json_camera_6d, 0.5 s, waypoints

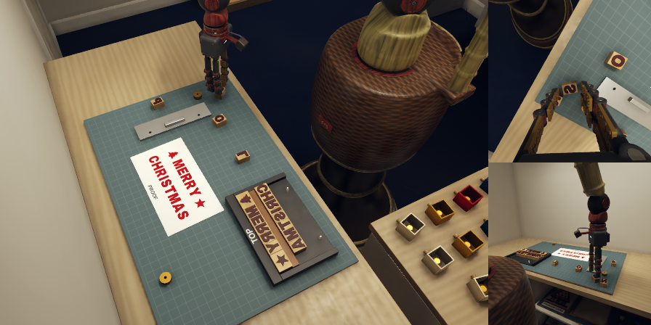R -73 -242 1204, 0 60 80, -47 71 -53, 44. Base. Camera 887, 0 -60 -80
{"arm": {"position": [-0.073, -0.242, 1.204], "rotation": [0.881, 0.379, -0.284, -0.474, 0.706, -0.527], "gripper": 0.044}, "base": [0.000, 0.000, 0.000]}

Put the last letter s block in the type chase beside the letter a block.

{"arm": {"position": [-0.073, -0.232, 1.215], "rotation": [0.881, 0.379, -0.284, -0.474, 0.706, -0.527], "gripper": 0.045}, "base": [0.000, 0.000, 0.000]}
